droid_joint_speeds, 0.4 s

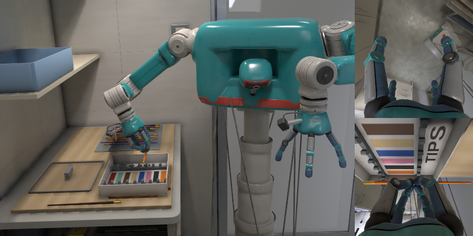R joints -7 53 -2 121 -102 97 53, 260 -356 889, -13 38 -91, -89 37 28, 3, tips 0 -8 122, 9 0 123, 0 9 123, -9 0 123. L joints 74 47 -67 89 -95 90 -34, 503 204 1011, 0 0 -100, 0 -100 0, 126, tips 0 73 123, 73 0 123, 0 -73 123, -73 0 123. Torso joints 520. Base. Camera 1394 208 1387, -89 -34 -29, -35 94 -4

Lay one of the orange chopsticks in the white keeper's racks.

[0.38, -0.33, -0.36, -0.37, 0.06, -0.07, 0.03, 1.00, 0.000, 0.000, 0.000, 0.000, 0.000, 0.000, 0.000, 0.000, 0.000, 0.000, 0.000, 0.000, 0.00, 0.00, 0.00, 0.01, 0.00, 0.00, 0.00, 0.00, 0.000, 0.000, 0.000, 0.000, 0.000, 0.000, 0.000, 0.000, 0.000, 0.000, 0.000, 0.000, 0.000, 0.000, 0.000, 0.000]
